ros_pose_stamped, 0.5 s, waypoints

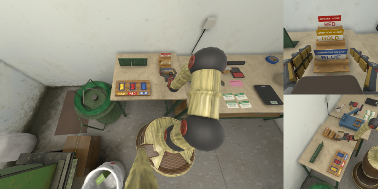R 649 -131 870, 94 -8 -34, -9 -100 0, 114. Base. Camera 39 184 1608, 44 -4 -90, -10 -99 0
pose: {position: {x: 0.6492, y: -0.1308, z: 0.8701}, orientation: {x: 0.817, y: -0.035, z: 0.575, w: 0.027}}
gripper: {position: 0.1144}
base: {forward: 0.0000, left: 0.0000, turn_left: 0.000}

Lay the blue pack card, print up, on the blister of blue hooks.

pose: {position: {x: 0.6521, y: -0.1308, z: 0.8699}, orientation: {x: 0.817, y: -0.035, z: 0.575, w: 0.026}}
gripper: {position: 0.1004}
base: {forward: -0.0001, left: 0.0000, turn_left: 0.000}
